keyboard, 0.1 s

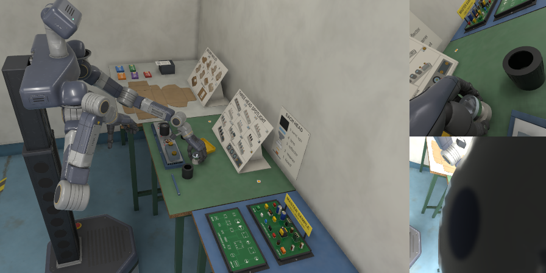R -278 739 1015, 0 100 1, 42 -1 91, 96, tips 15 -12 123, 21 106 124, 4 106 125, -13 107 122, -28 104 102. L 25 1086 1331, 2 100 -1, -90 3 45, 34, tips 15 -22 124, 21 -71 126, 4 -71 125, -12 -65 122, -28 -67 109. Base. Camera 1106, 4 57 82, 100 -7 0

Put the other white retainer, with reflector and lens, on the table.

L> z5 thumb 0 1 0 index 0 -2 0 middle 0 -2 0 ring 0 -1 0 little 0 -1 0
